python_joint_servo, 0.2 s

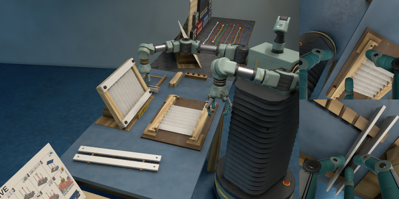R joints 94 66 -97 45 -121 108 96, 470 -666 870, -1 -1 -100, 87 49 -1, 17, tips 0 -17 146, 15 8 147, -14 8 146. L joints 107 9 -91 60 -119 124 7, 586 42 1031, 0 0 -100, 100 -4 0, 68, tips 0 42 147, 37 -21 146, -36 -21 146. Torso joints 282. Base. Camera 1714 896 1886, -55 -67 -50, -77 64 0
right.servo_j([1.642, 1.146, -1.700, 0.794, -2.115, 1.879, 1.675])
right.gripper.move(0.017)
right.move_thumb(0.000, -0.017, 0.146)
right.move_index(0.015, 0.008, 0.147)
right.move_middle(-0.014, 0.008, 0.146)
left.servo_j([1.871, 0.152, -1.584, 1.042, -2.085, 2.162, 0.118])
left.gripper.move(0.068)
left.move_thumb(0.000, 0.042, 0.147)
left.move_index(0.037, -0.021, 0.146)
left.move_middle(-0.036, -0.021, 0.146)
torso.move(0.282)
base.move(0.000, 0.000, 0.000)

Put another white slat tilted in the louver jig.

right.servo_j([1.600, 1.151, -1.683, 0.803, -2.092, 1.838, 1.699])
right.move_thumb(0.000, -0.018, 0.147)
right.move_index(0.014, 0.009, 0.146)
left.servo_j([1.871, 0.152, -1.584, 1.043, -2.085, 2.162, 0.118])
left.move_thumb(0.000, 0.041, 0.147)
base.move(0.000, 0.000, 0.001)
